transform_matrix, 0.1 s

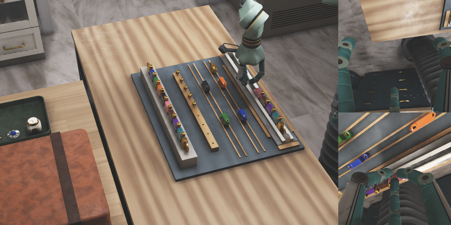R 394 -341 986, 0 0 -100, -99 -13 0, 11, tips 0 -15 146, 11 6 145, -11 6 145. L 519 153 1176, 0 0 -100, 0 -100 0, 142, tips 0 82 147, 71 -41 147, -71 -41 147. Base. Camera 1487 592 2136, -46 -57 -67, -77 64 -2
right matrix: 0.134 -0.991 -0.003 0.394 -0.991 -0.134 0.004 -0.341 -0.004 0.003 -1.000 0.986; gripper: 0.011; thumb: 0.000 -0.015 0.146; index: 0.011 0.006 0.145; middle: -0.011 0.006 0.145
left matrix: 1.000 -0.001 -0.001 0.519 -0.001 -1.000 0.000 0.153 -0.001 0.000 -1.000 1.176; gripper: 0.142; thumb: 0.000 0.082 0.147; index: 0.071 -0.041 0.147; middle: -0.071 -0.041 0.147
base: 0.000 0.000 0.000

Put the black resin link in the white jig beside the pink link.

right matrix: 0.135 -0.991 -0.001 0.420 -0.991 -0.135 0.001 -0.401 -0.001 0.001 -1.000 0.970; gripper: 0.028; thumb: 0.000 -0.022 0.147; index: 0.018 0.011 0.147; middle: -0.018 0.011 0.147
left matrix: 1.000 0.000 -0.002 0.519 0.000 -1.000 0.000 0.152 -0.002 0.000 -1.000 1.175
